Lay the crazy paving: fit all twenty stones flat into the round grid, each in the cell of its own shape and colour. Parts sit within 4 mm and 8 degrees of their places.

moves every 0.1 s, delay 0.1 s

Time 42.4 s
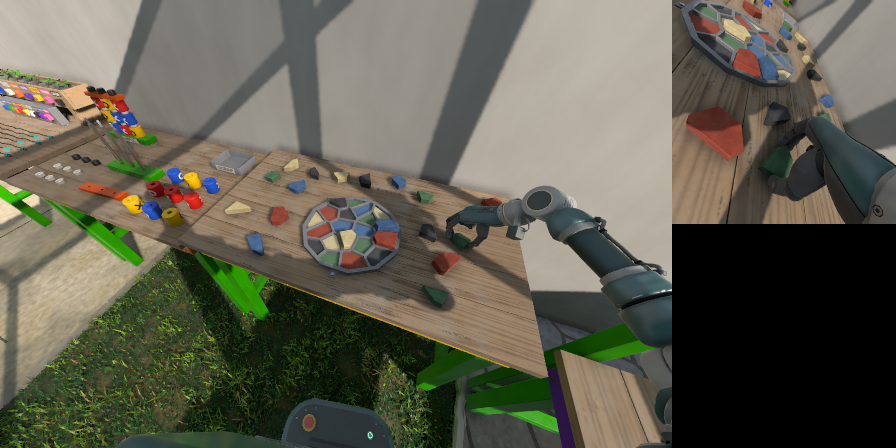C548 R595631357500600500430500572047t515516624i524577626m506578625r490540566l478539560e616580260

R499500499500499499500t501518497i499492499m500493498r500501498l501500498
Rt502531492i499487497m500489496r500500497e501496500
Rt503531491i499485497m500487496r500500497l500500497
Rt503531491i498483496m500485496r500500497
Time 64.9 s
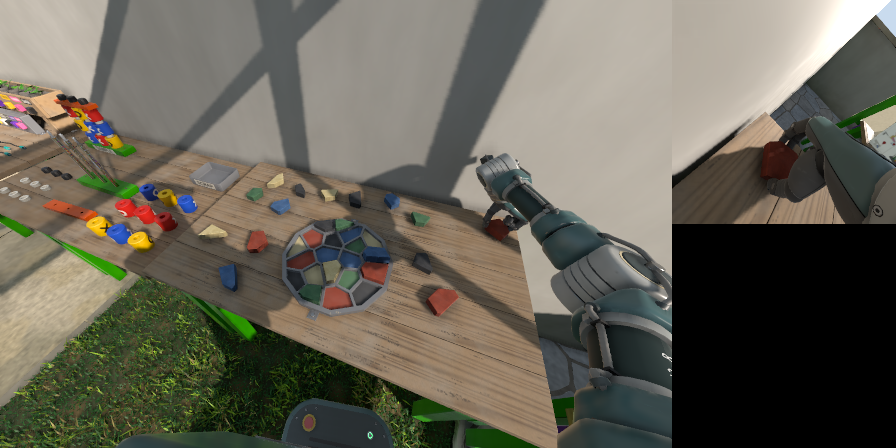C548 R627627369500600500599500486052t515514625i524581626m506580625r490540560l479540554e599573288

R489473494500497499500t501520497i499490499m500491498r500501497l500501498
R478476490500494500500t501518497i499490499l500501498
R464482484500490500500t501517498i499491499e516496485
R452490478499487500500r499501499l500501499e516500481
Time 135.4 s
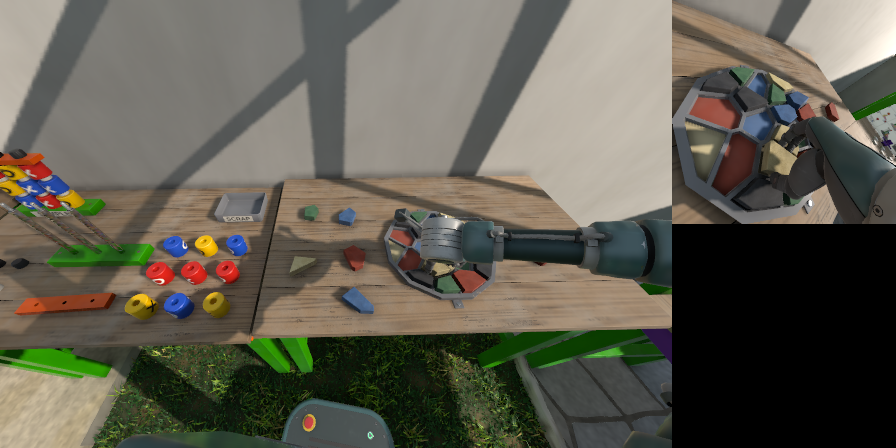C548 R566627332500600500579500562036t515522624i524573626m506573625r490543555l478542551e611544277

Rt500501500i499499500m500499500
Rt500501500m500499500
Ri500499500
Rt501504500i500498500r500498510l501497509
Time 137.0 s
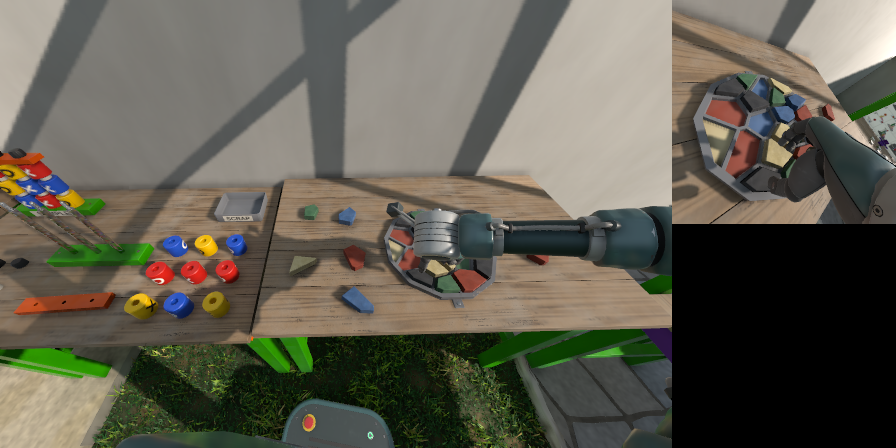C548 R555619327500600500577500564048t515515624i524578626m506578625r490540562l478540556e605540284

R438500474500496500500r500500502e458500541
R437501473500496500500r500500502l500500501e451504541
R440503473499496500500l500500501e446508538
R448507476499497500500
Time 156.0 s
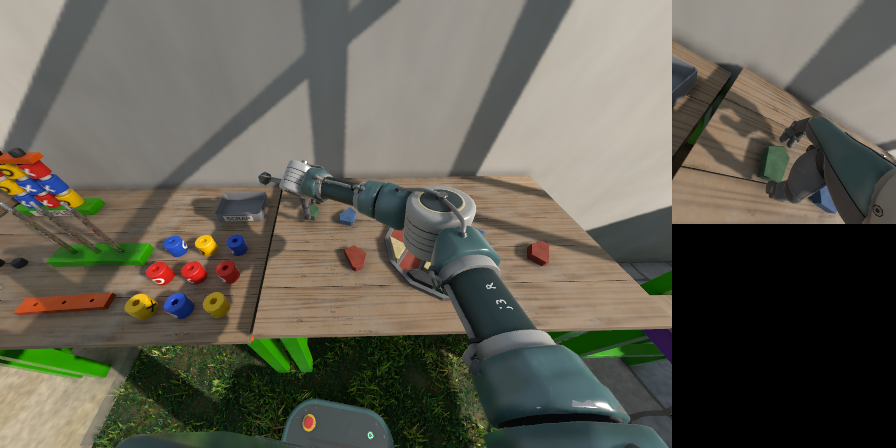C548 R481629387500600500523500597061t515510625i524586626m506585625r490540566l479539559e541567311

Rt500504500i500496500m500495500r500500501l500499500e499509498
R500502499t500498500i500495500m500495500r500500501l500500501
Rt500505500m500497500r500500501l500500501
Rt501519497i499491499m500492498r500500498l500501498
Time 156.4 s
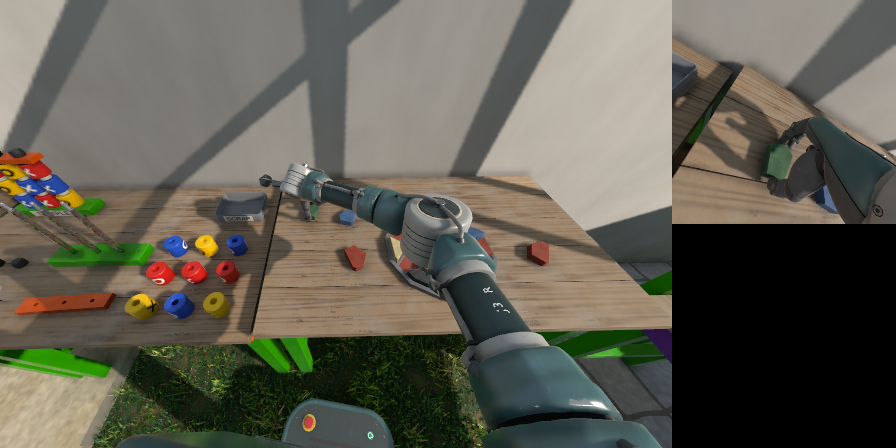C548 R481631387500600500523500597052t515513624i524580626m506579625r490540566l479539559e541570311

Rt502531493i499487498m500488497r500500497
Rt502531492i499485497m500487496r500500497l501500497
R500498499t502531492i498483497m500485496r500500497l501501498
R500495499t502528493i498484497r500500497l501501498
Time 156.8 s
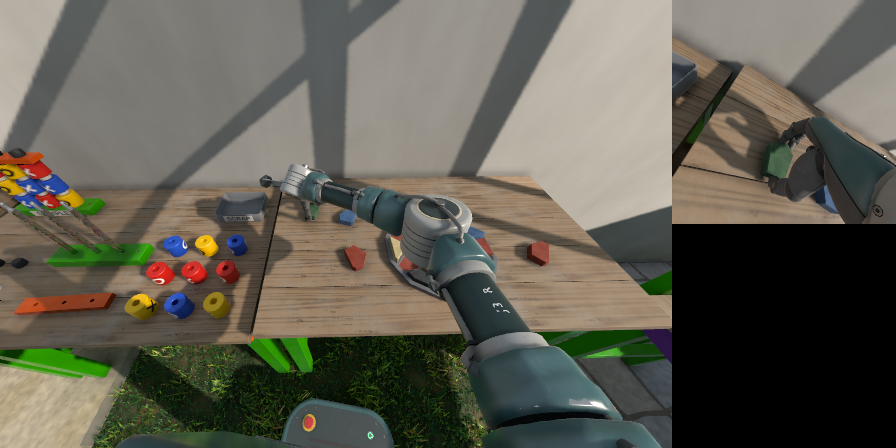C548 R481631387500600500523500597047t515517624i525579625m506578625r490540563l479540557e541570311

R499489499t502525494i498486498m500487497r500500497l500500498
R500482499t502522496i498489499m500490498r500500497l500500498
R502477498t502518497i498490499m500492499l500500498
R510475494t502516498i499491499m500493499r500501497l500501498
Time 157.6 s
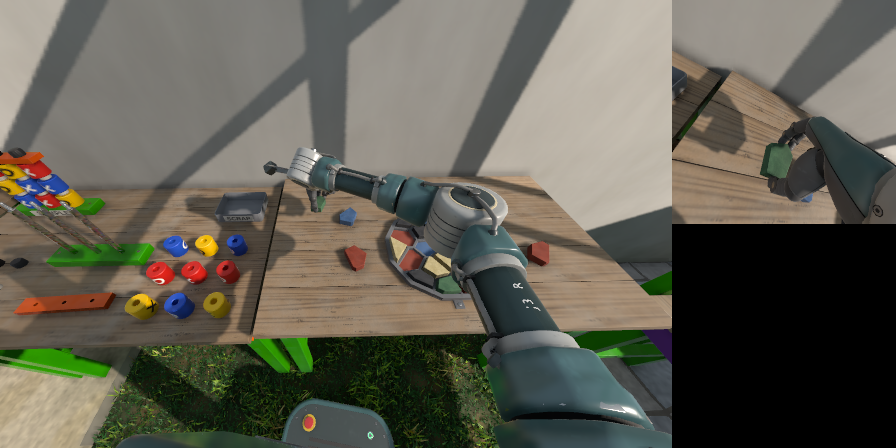C548 R493618381500600500523500597048t515516624i524580625m505578625r490541557l478541552e561564310

R564498470500501500500t501518497i499490499m501491498r499501499e566495479
R565500469499501500500r500502499
R565500470499501500500t501519497i498489499
R565500470
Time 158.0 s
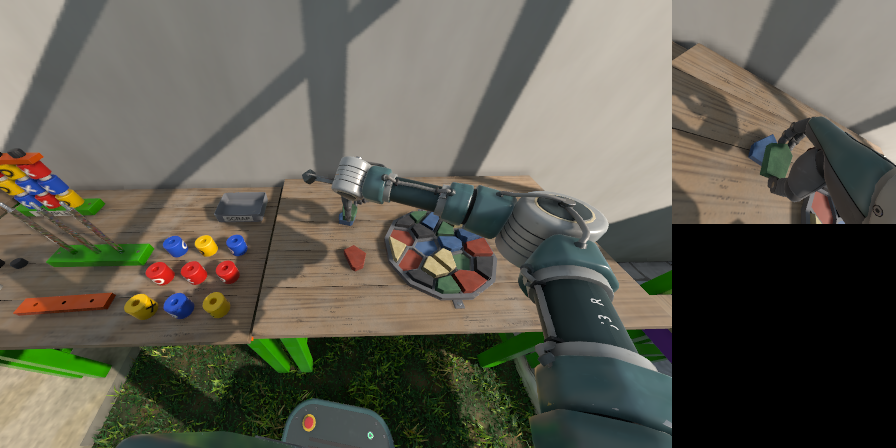C548 R519617370500600501524499597048t515516624i524579626m506578625r490543556l478542551e587563299

R565500470499501499500e554496458
R565500470t501518497e550494454
R564499470499501500500e546493450
R564500470499502500500e542496445
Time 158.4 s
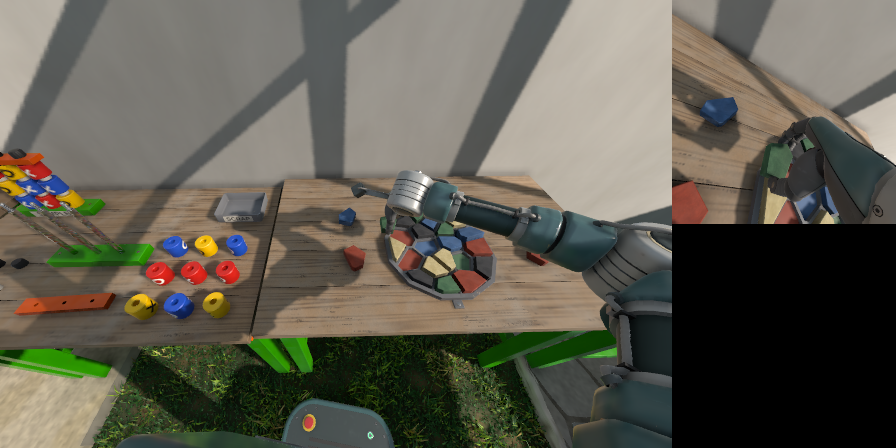C548 R547617358500600500526500597048t515516624i524579626m506578625r490543556l478542551e609561280

R564499471e538495441
R563502471500501500500e531495441
R561505471e526496440
R554507475500501500500
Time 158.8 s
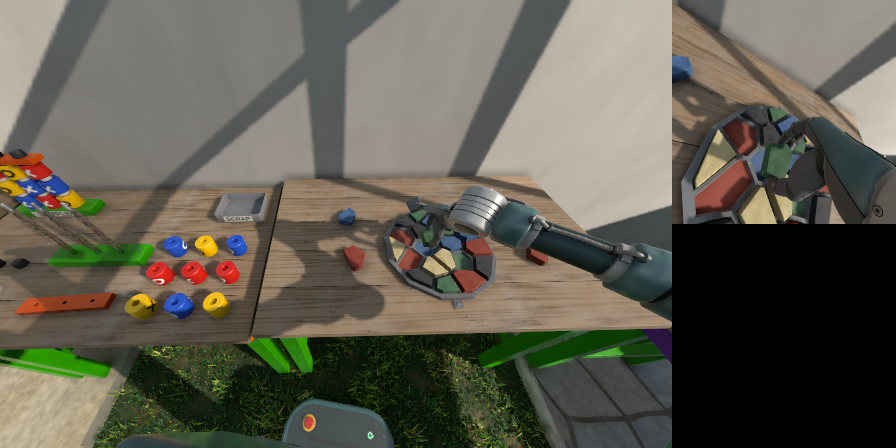C548 R573618346500600500528500596048t515516624i524579626m506578625r490543556l478542551e622559256

R543509480
R527508487t501517497i499491498m500492498
R513506493
R504503497
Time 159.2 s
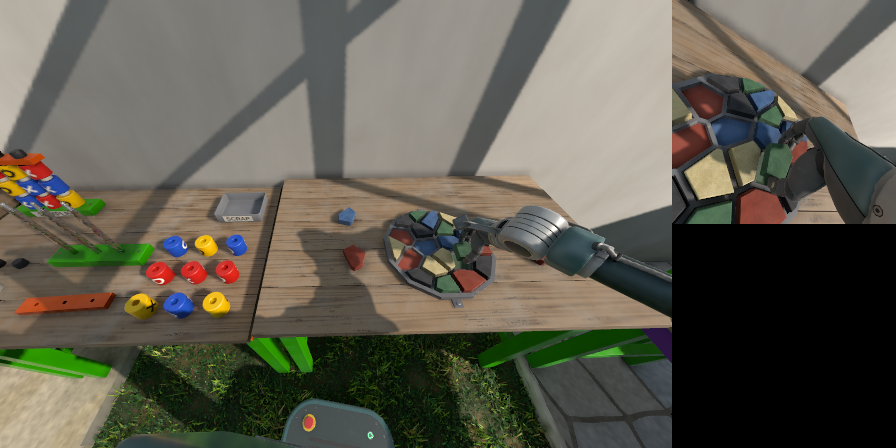C548 R589621339500600500528500596048t515516624i524579625m506578625r490543556l478542551e625559244

Rt501518497i498490499
Rt501519496m500491498
hold
hold
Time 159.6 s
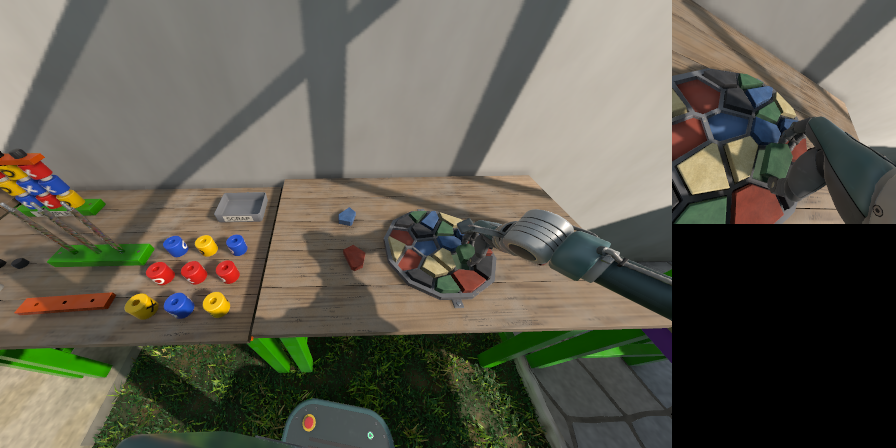C548 R590622339500600500528500596048t515516624i524579625m506578625r490543556l478542551e625559244

hold
R498499500t501520497i499489499
R497498500
hold
Rt501520496
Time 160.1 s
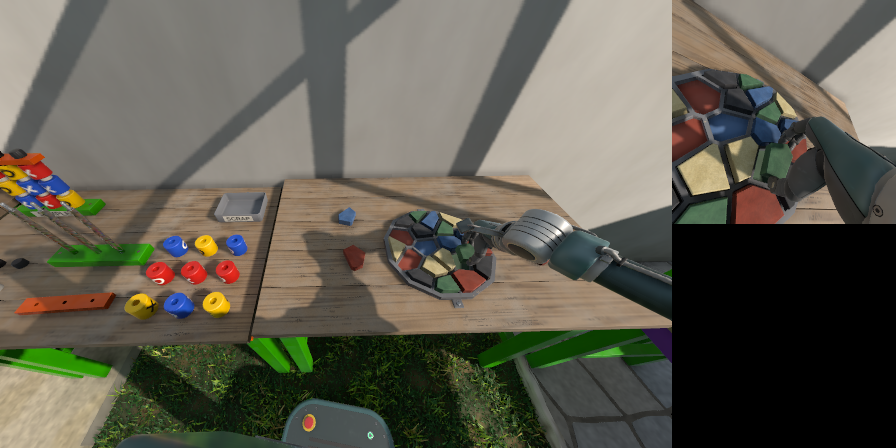C548 R590622339500600500528500596048t515516624i524579626m506578625r490543556l478542551e625559244

Rt501519496
hold
R499501499t501518497i498490498m501492498
R499503498500499500500
R499505498500498500500
R500507498
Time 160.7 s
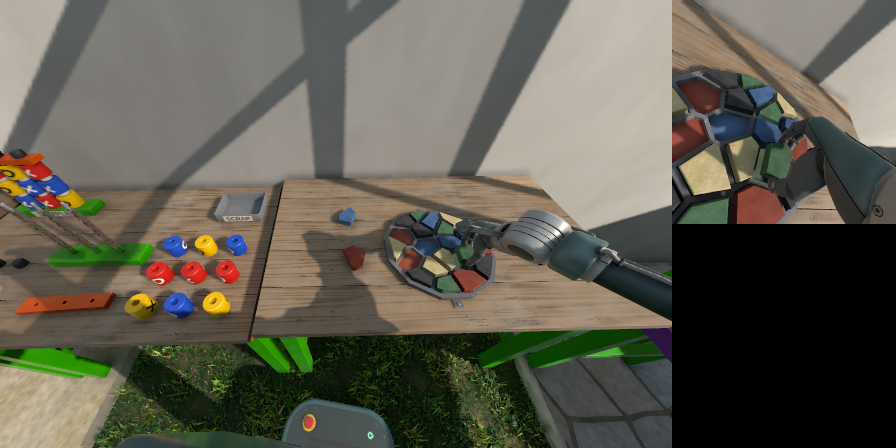C548 R590623339500600500527500596048t515516624i524579625m506578625r490543556l478542551e625559244

R500507499t501520496i499489499m500491498
R499507499t501521496
R498506499t500510499i499494500m500495499
R499504499t500499500i499500500m501500500
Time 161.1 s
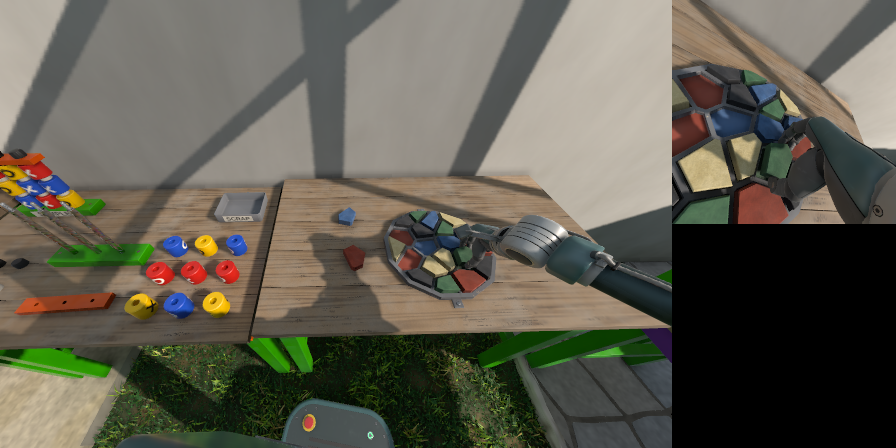C548 R590626339500600500526500596048t515516624i524579625m506578625r490543556l478542551e625560244

Rt500501500m500499500
Rt500501500m500499500
Rt500502500m500499500r500497510l501497508
Rt500508499i499496499m500497499r500497509l501497507
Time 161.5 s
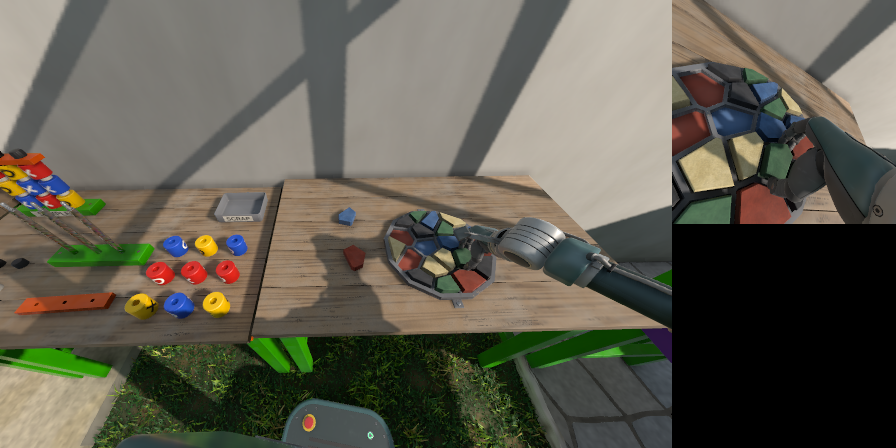C548 R590627339500600500526500596050t515515624i524580625m506579625r490543556l478542551e625560244

Rt501514498i499493499m500494499r500499504l500499503
Rt500507500i500497500m500497500r500500498l500500498
Rt500499500i500501500m500500501r500500498l500500498
R499498499t500498500i500501500m500501500r500500498l500501498
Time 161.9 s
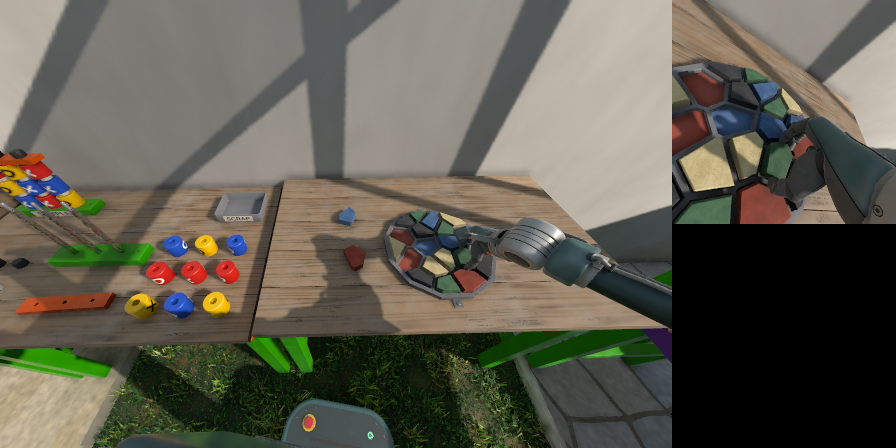C548 R590627339500600500526500596049t515515625i524580625m506578625r490540562l478540556e625560244

R499495499t500497500i500502500m500502500r500500498l500501498
R499490499t500499500i499500500m500500499
R499485500t500499500i499500500m500501500r500501499
R505484501500502500500t500494500i500506500m500507500r500500502l500500502
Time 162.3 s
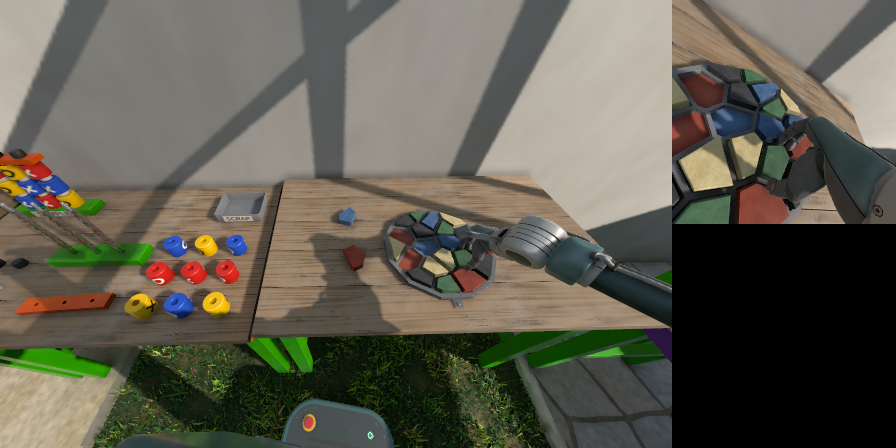C548 R590624338500600500527500596052t515513624i524582625m506580625r490540560l478540554e625559244

R514485502500504500500t500488500i500512500m500512500r500501503
R530489504500509500500t500484500i500516500m500516500r500500504
R546494506500513499500t500487500m500512500r500500504l500500502
R558498508500516500500m500507500r500499503
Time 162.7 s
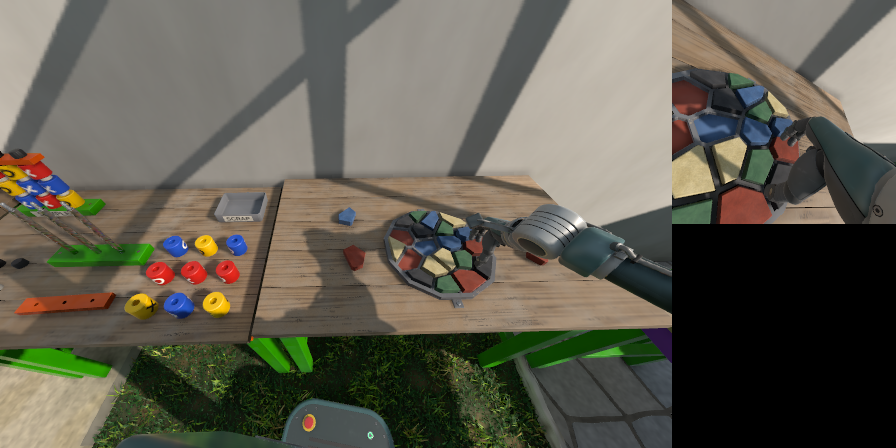C548 R599619340500600500535500594081t515500625i524596626m506594625r490541563l478540556e626558242

R565499509500518500500l500500502e500498501
R567500510500520499500l501499502e499498506
R567501510500520499500l501499502e498500511
R561505509501518499500e498500512
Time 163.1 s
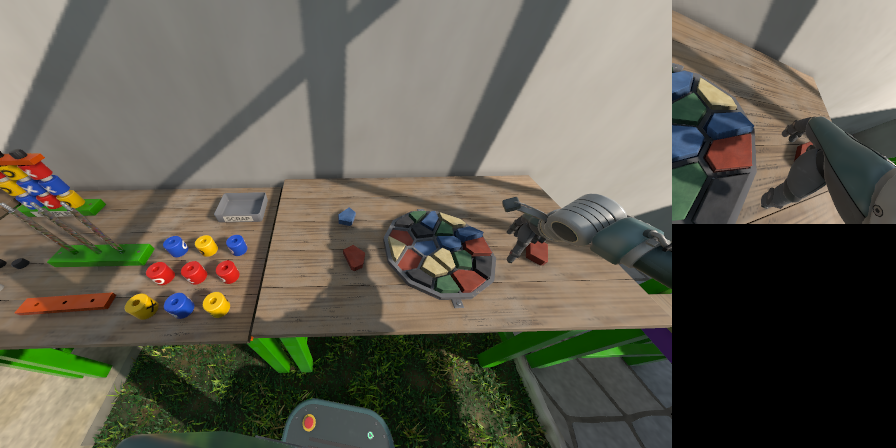C548 R626620344500600500559501581089t515495625i524599625m506598625r490540566l478540559e625558243

R552509507501515499500e497503514
R537511505500511499500
R521511502500506499500
R508507501
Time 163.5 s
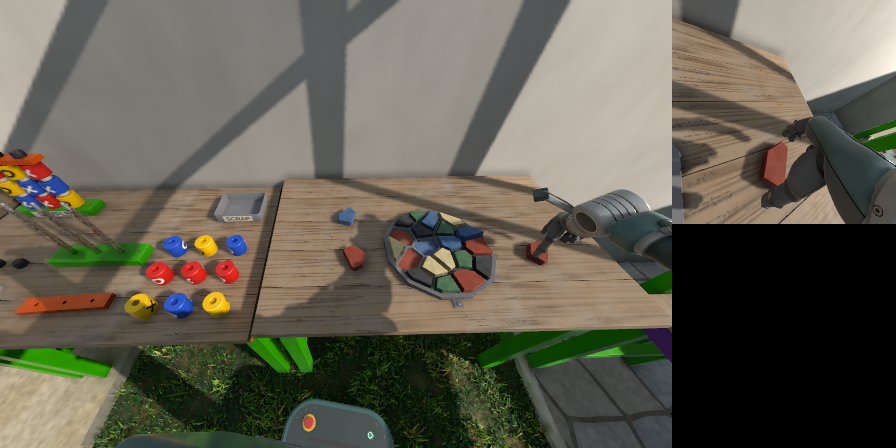C548 R646624347499600500573501568089t515495625i524599625m506598625r490540566l479539559e624559248

R501503499500501499500
R499500499
hold
hold
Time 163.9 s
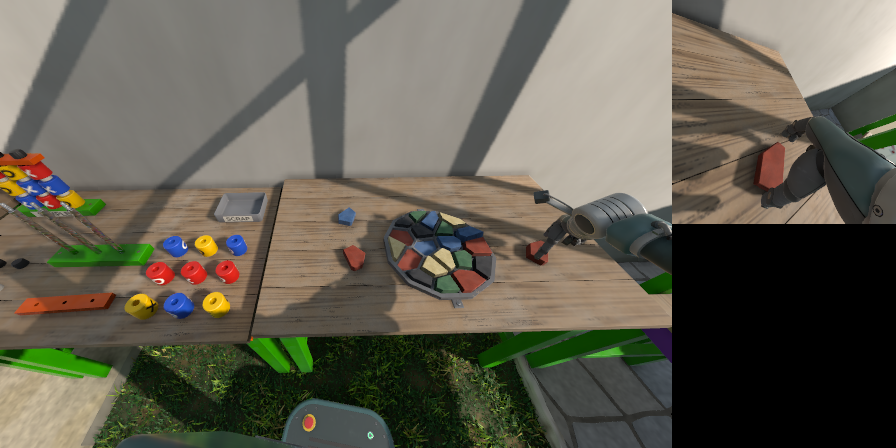C548 R648625347500600500574500567089t515495625i524599625m506598625r490540566l479539559e624560249

R499503500
R500507500501500500500t500502500i500498500m500498500
R500510500t500505501i500497501m500497500
R499509500t500501500i500498500m500498500
R498507500t500503500i500498500m500498500
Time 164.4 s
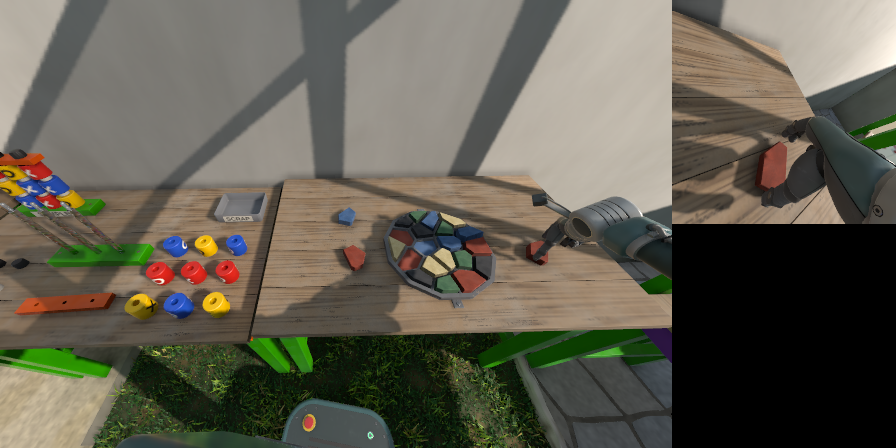C548 R648628348500600500574500567084t515498625i524597626m506596625r490540566l479539559e624561249

R498504499t500511501i500494501m500494500r500501498l500500498
R499502499t500502500i500497500m500495500r500500501l500499500
R499501499t500496499i500497499m500495500r500500501l500500501
Rt500500499i500502500m500498500l500500501
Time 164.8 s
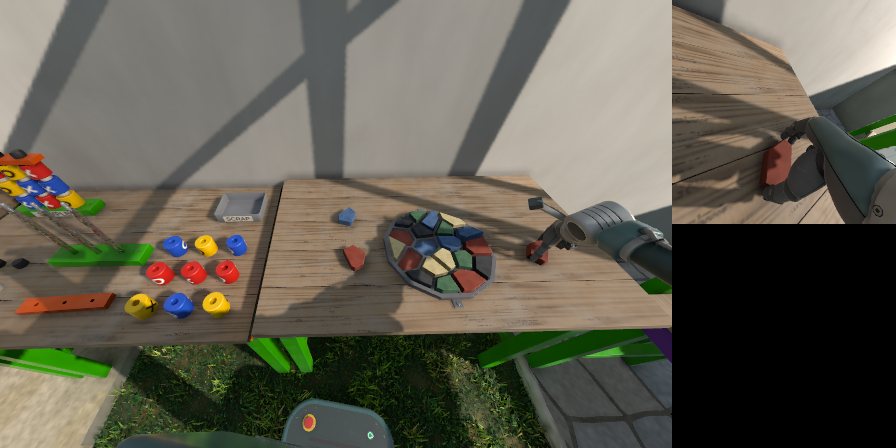C548 R648630348500600500574500567075t515502625i524593626m506591625r490540565l479539559e624561250

Rt500515501i500496501m500493500r500500498l500501498
Rt501530499i499487501m500486498r500500497l501500497
Rt501532497i499484500m500483497r500500497l501501497
R499498499r500500497l501501498
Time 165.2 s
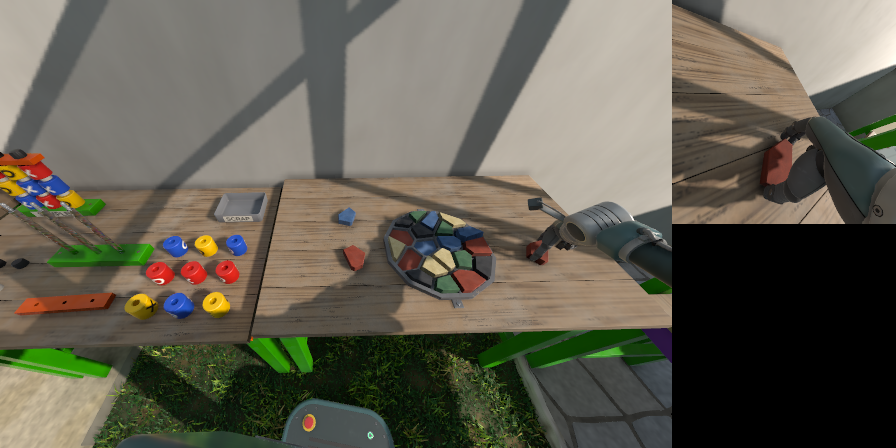C548 R648631348500600500574500567071t515504625i524591626m506589625r490540564l479539557e624561250

R499494499m500482498r500500497l500500498
R499488499r500500497l500500498
R499481499m500483498r500500497l500500498
R497476499500498500500
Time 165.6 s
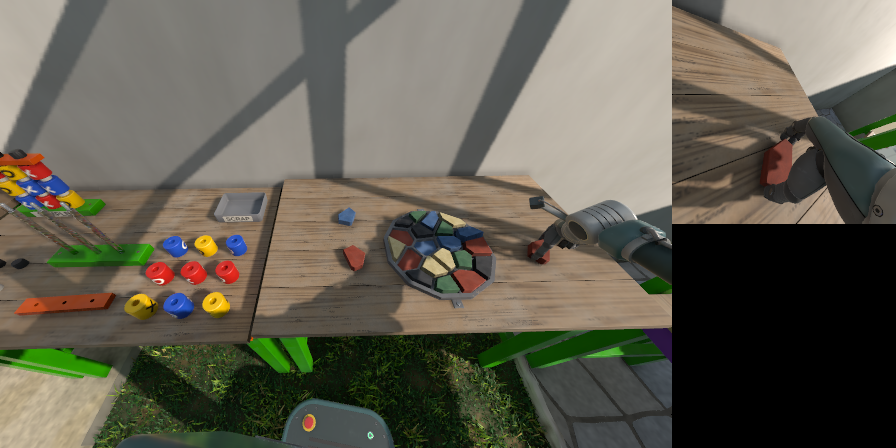C548 R648628348500600500574500567070t515504625i524591626m506589625r490540560l479540555e624560249

R491474499500493500500r500501497l500501498
R484476498500486500500
R473482497500476500500
R463489496500467500500r499501499l500501498
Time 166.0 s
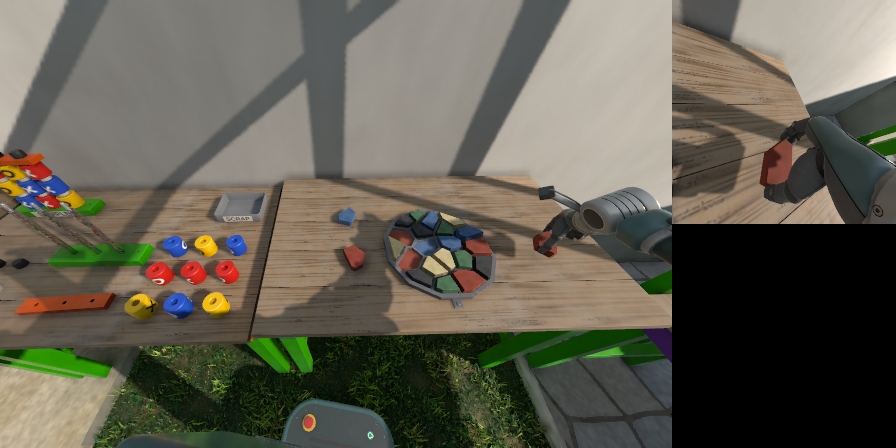C548 R644618347500600500564500577070t515504625i524591626m506589625r491541557l478541552e625558244

R457494495500462500500
R455498495500459500500
R454500495500458501500r500502499e501499496
R453499496500458501500e500498502
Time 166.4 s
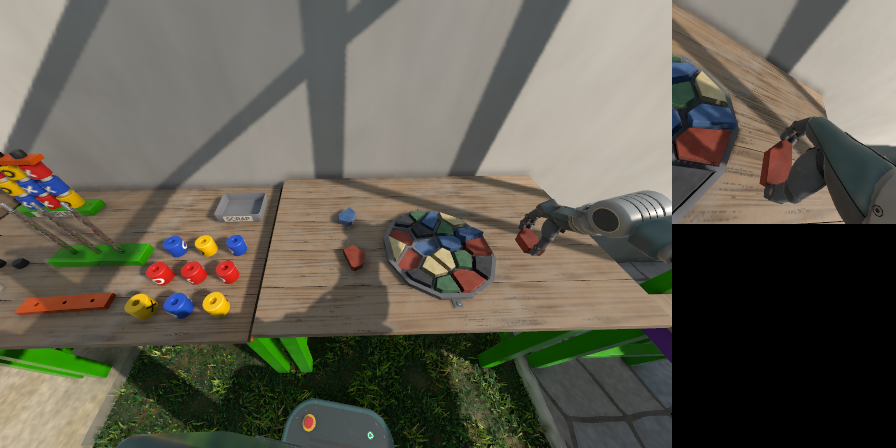C548 R626617346501600500514500599070t515504625i524591626m506589625r490542556l478542551e626558239

R453498496500457501500
R452499496500457500500
R453500495500457501500
R452499495500457501500
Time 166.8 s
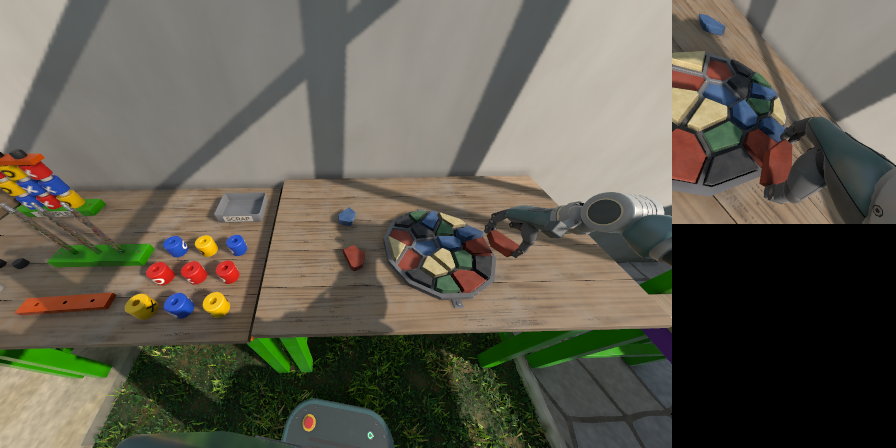C548 R608617344501600500454500589070t515504625i524591626m506589625r490543556l478542550e625559244

R453499495500458501500
R453499495499458500500e491506533
R453499495499457500500e489504535
R453498496500457500500e486505539
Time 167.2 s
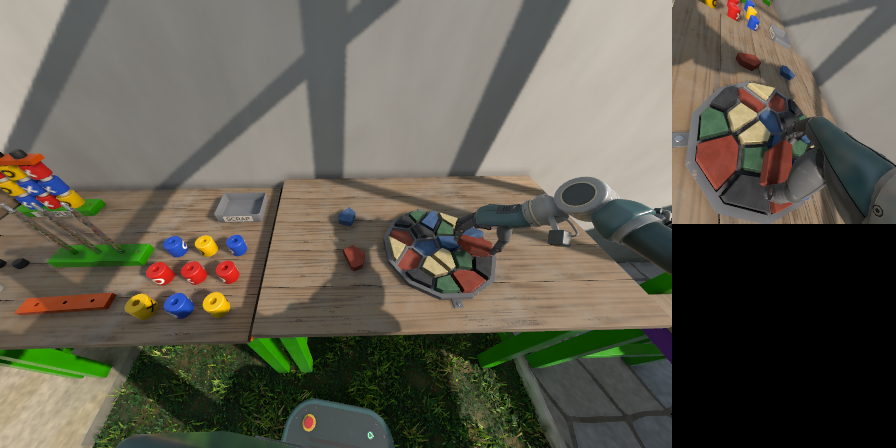C548 R588617342500600500411500546070t515504625i524591626m506589625r490543556l478542550e622561256

R454499495500458500500e484505538
R454500495500458500500e480506541
R454502495500458500500e477506541
R455504496499460500500e474506540
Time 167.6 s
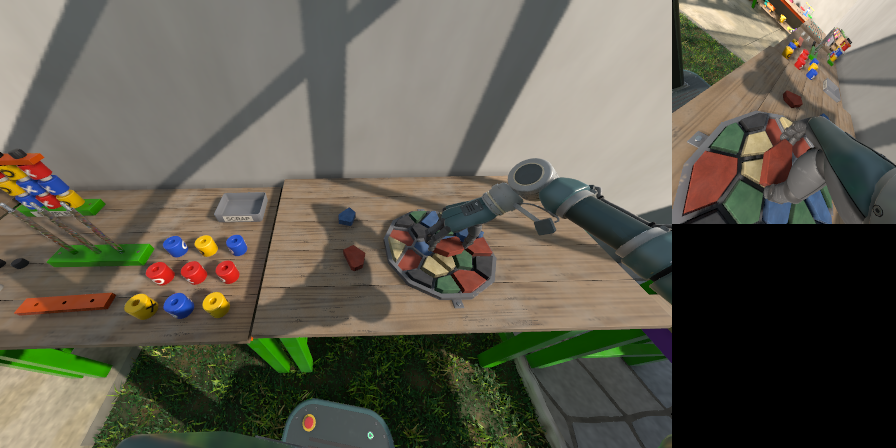C548 R569617340500600501401500486070t515504625i524591626m506589625r490543556l478542550e614563272

R461507496499465500500e474506536
R469509497500472500500e477506529
R481508497500482500500e485505517
R490506498500491500500e491503510
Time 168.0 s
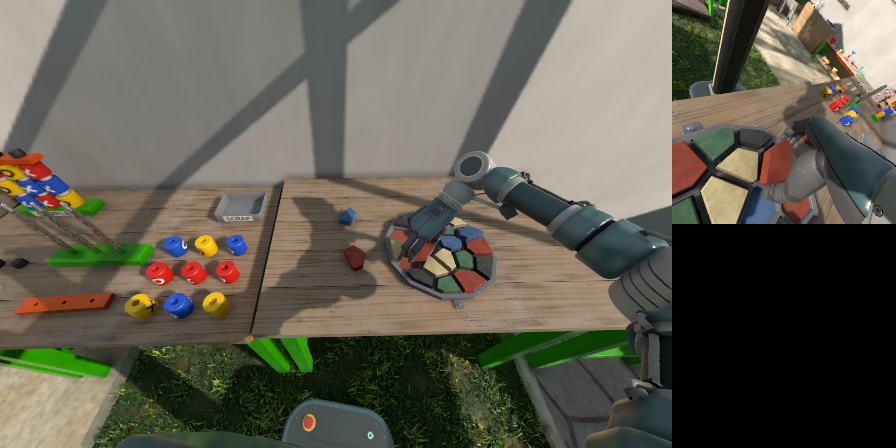C548 R555620339500600500418500443070t515504625i524591626m506589625r490543556l478542550e605565283

R496503498
R498500499500499500500
hold
hold
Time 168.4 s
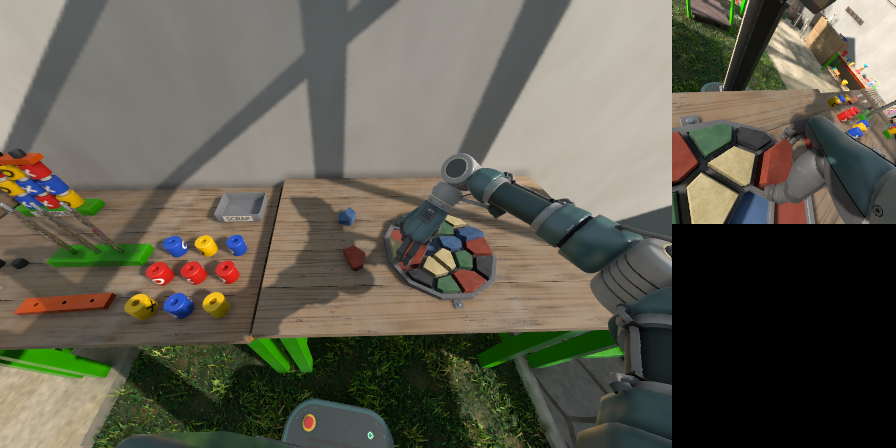C548 R553621339500600500421500438070t515504625i524591626m506589625r490543556l478542550e604565284

R498503499
R498507499
R498510499500499500500
R499511499
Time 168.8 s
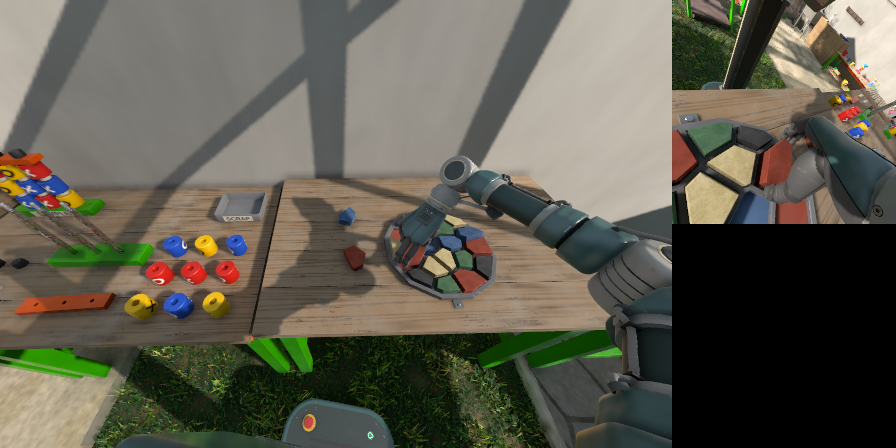C548 R553624339500600500421500438070t515504625i524591626m506589625r490543556l478542550e604567285

R499511499
R499509499t501528498i499487500m500486498
R498506499t500523499i499490500m500488498
R498504499t500520499i499491500
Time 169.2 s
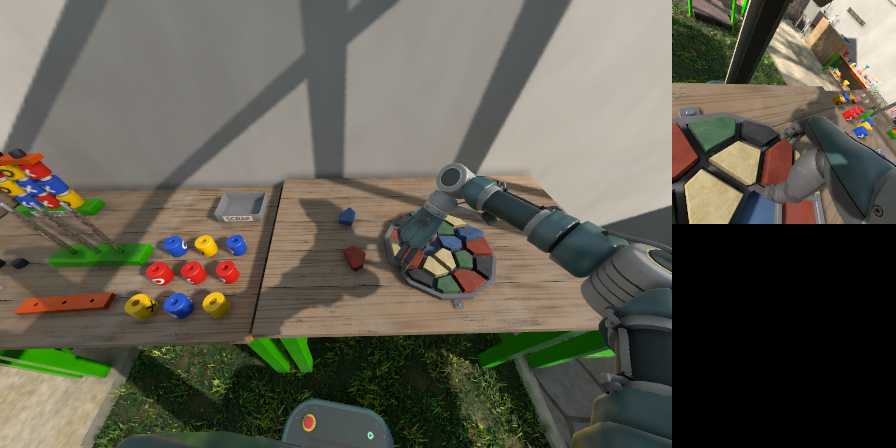C548 R553628338500600500422500438071t515504625i524591626m506589625r490543556l478542550e603569285

Rt500519499i499492500m500489498
Rt500518500m500489499
Rt500517500i499493500m500490499
Rt500515500i499494500m500492499
Rt500511500i499496500m500494499
Rt500504500i500499500m500498500
Rt500499500i501500500m500501500
Rt500499500i500501500
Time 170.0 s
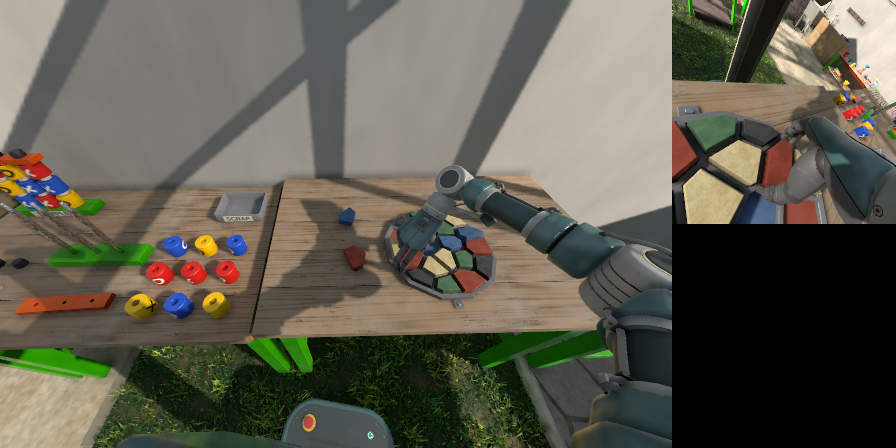C548 R553629339500600500422500438073t515502625i524591626m506589625r490543556l478542550e603569285

Rt500499500i500502500m500502500
Rt500499500
hold
Rm500501500
Rm500504500r500498502l500499502
R499496499i500501500r500499504l500499503
R499491499t500499500i500502500r500498507l501498506
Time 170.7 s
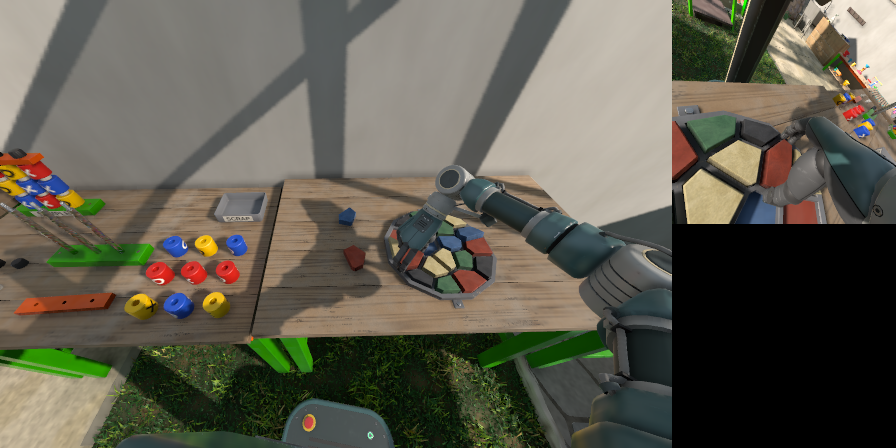C548 R553629339500600500422500438079t515500625i524593626m506593625r490542557l478541551e603569285

R499485500l501499503
R498481499500502500500t500499500r500500504l500500502
R494481499500506500500r500500502l500500502
R489484500500512500500r500500502e505492496
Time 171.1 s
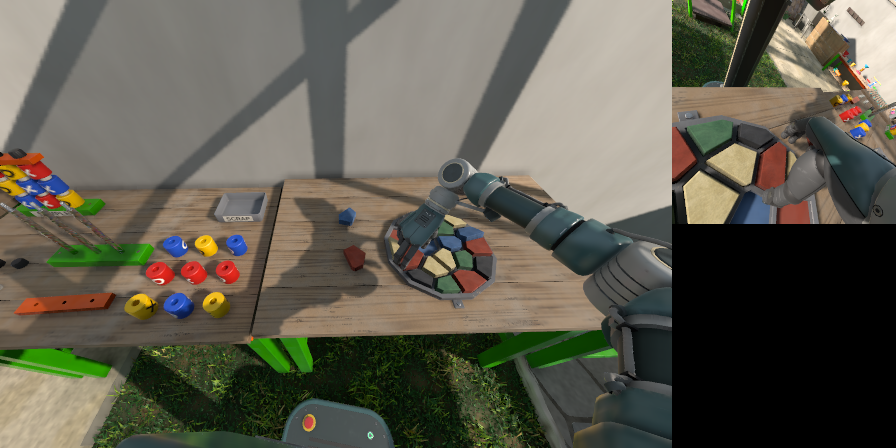C548 R553623339500600500420500440081t515499625i524595626m506595625r490541563l478540556e605566284

R482491501500522500500e507496493
R475496501500531500500r500499501l500500502e510497489
R471499501500536500500r500499501
R469499501501538500500
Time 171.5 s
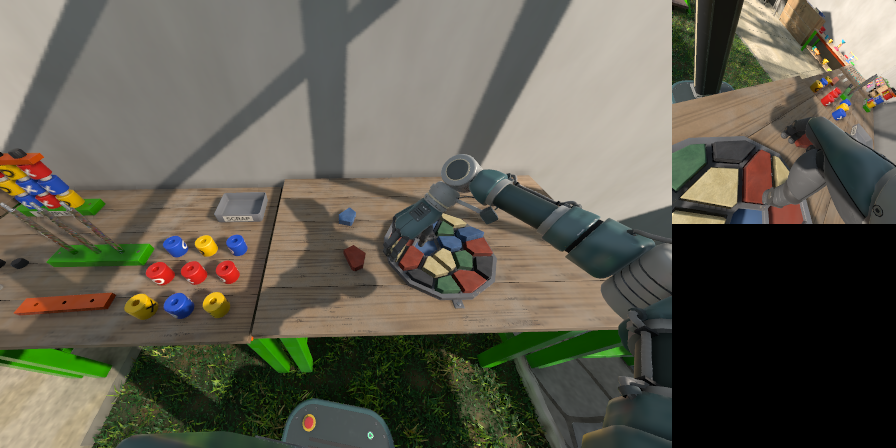C548 R545619339500600500404500470081t515498625i524595626m506595625r490540565l478540558e608564280

R468500501501539500500l501499501
R468500501501539500500
R469500502500537500500
R470500501500535500500e498490504
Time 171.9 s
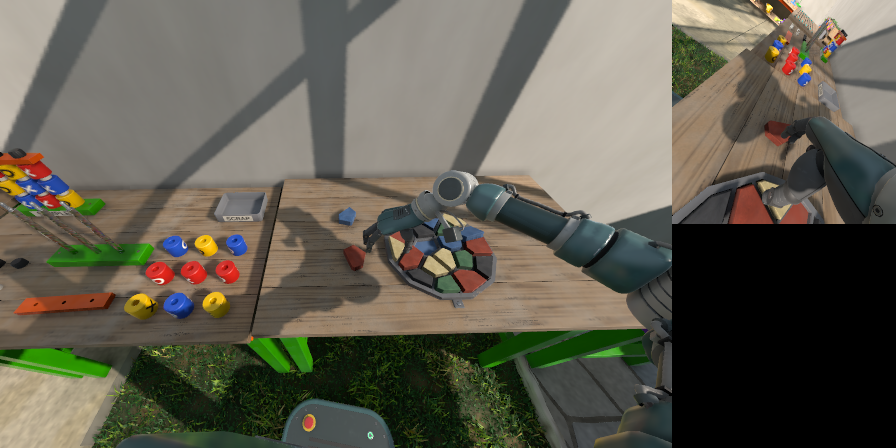C548 R532619340501600500403501525081t515498625i524595626m506595625r490540566l479539560e610562278

R471501501501534500500e495490508
R472501500501534500500e493505509
R473504500500532501500e488524511
R476508501500529501500e484528513
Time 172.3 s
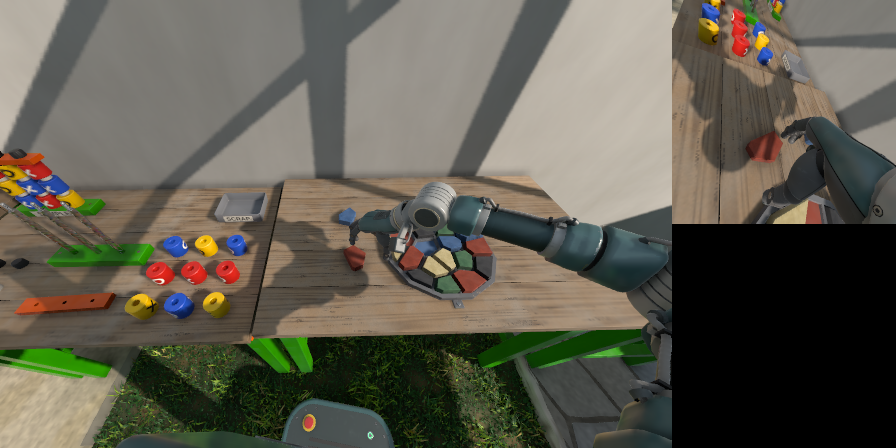C548 R521620341501600500426501567081t515498625i524595626m506595625r490540566l479539560e607564282

R482511502501523500500
R488511501501515500500
R494508500501507500500
hold
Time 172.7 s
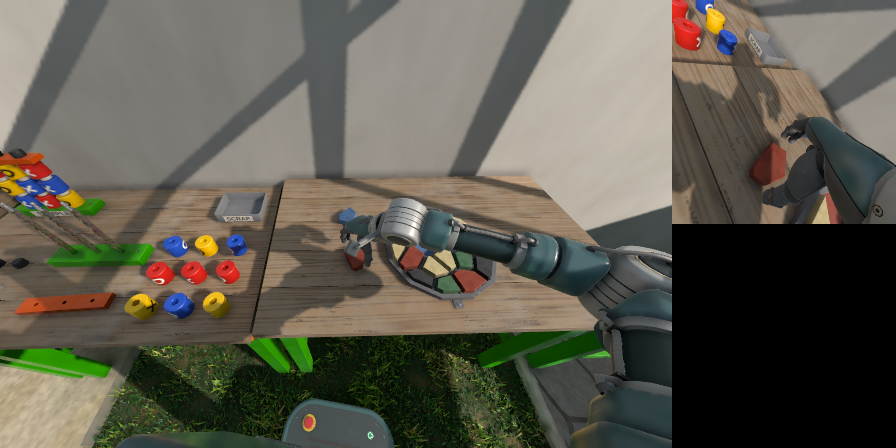C548 R514624341500600500448500585081t515499625i524595626m506595625r490540566l479539560e603571285

hold
hold
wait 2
R500500499
hold
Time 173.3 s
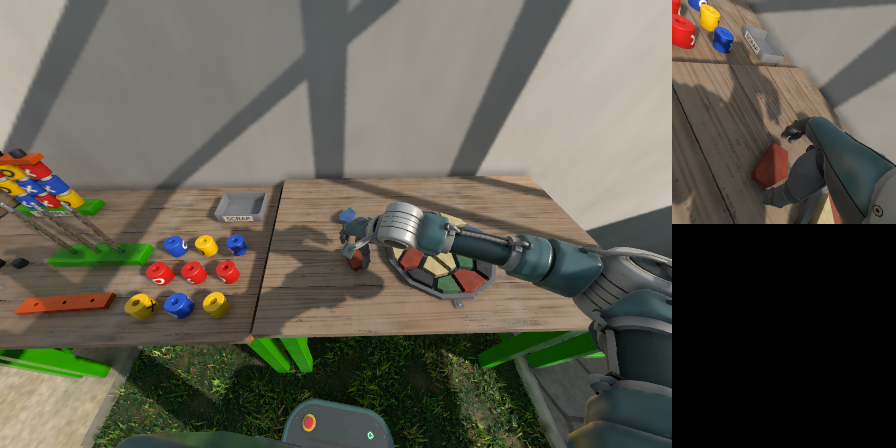C548 R514625341500600501448499586081t515498625i524595626m506595625r490540566l479539560e602571285

hold
hold
R498504500
R498508500t500502500i500498500m500499500
R499510499t500506500m500497500l500500499
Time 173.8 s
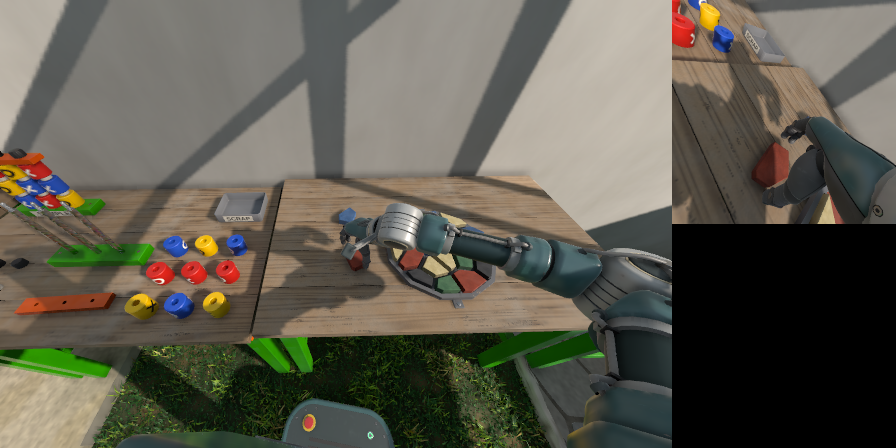C548 R514627342500600500449500586081t515499625i524594626m506595625r490540566l479539560e602572285

R499509499t500501500l500501500
R499508499t500504500i500498500m500497500
R498506499t500512500i499493500m500493500r500501498l500500498
R499503499t500504500i500496500m500495500r500500501l500499500
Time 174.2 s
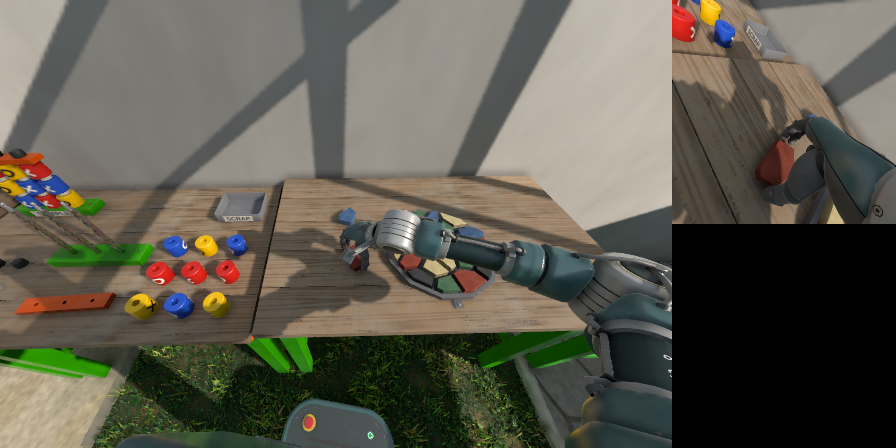C548 R514630342500600500448499586070t515505625i524591626m506590625r490540565l479540559e602574285

R499501499t500498500i500496500m500495501r500500501
Rt500505500m500497500r500500501l500500501
Rt501520499i499492500m500492499r500500498l500501498
Rt502533496i499487500m500488498r500500497l501500497
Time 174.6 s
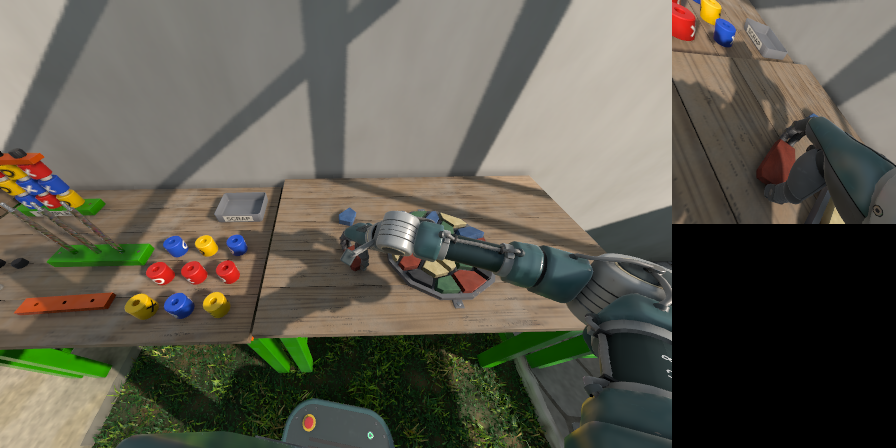C548 R514630341500600501448499586065t515507625i523587625m506587625r490540566l479539559e602574285

Rt502533495i499485500m500486498r500500497l501501497
Rt502533494i499483499m500483497r500500497l501501497
R499496500r500500497
R499490500t501532494r500500497l500500498
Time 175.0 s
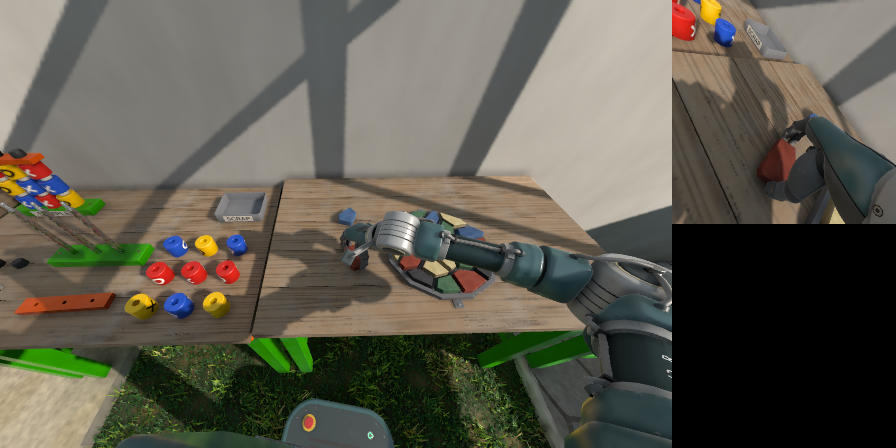C548 R514630341500600500448500586063t516509625i523587626m506587625r490540561l479540555e602574285

R499482500r500500497l500500498
R501477500499499500500t501530495i499484499m500484497l500500498
R509475504499496500500t501527496i499486499m500486498r500501497l500501498
R519476509500492499500t501524497i499487499m500487498
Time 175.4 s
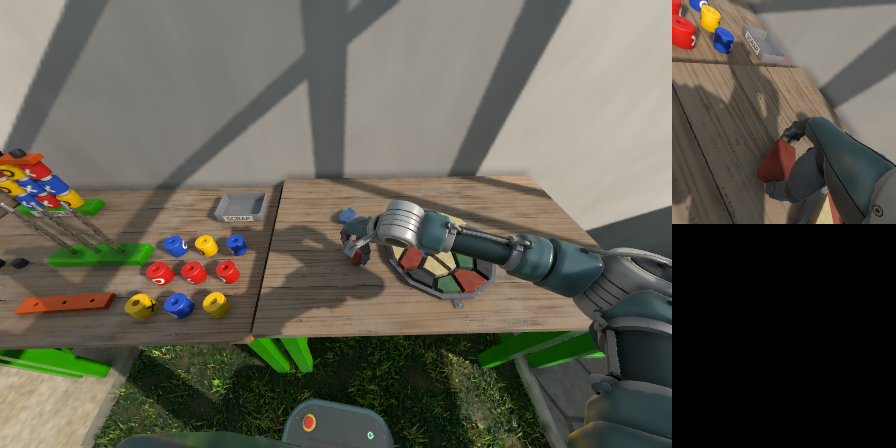C548 R516622342500600500446500584063t515509625i524587626m506587625r491540558l479540552e604570285

R533483516500487499500t501523497i499489499m500488498l500501499
R545490522500482500500t501521498m500489499r499501499l500501499
R554497526500478501500t501520498i500490500m500490499
R556502527500477501500t501518498i500491500r499501499
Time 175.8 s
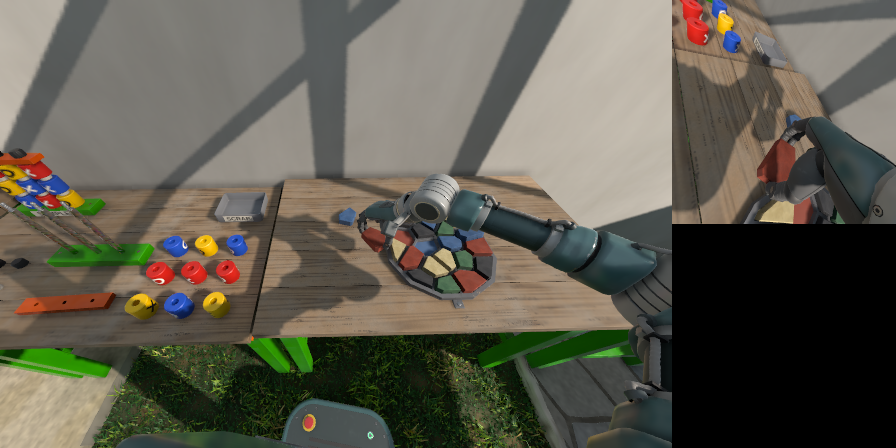C548 R533617351500600499428501569064t515508625i524587625m506587625r490541556l478542551e610565278

R549507524500479500500r500502499
R539509519501482500500t501523498i499489500m499488498
R524508511501488500500t502524497i499488500
R512506505501494499500
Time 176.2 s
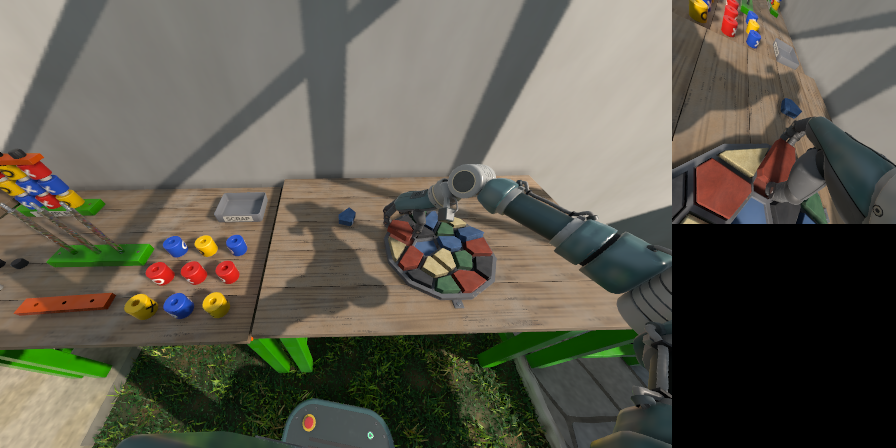C548 R551621359499600500413500550064t515508624i524587625m506587625r490543556l478542551e610568277

R503503501t502525497m500487498
R500501499500499499500i499487500
hold
hold
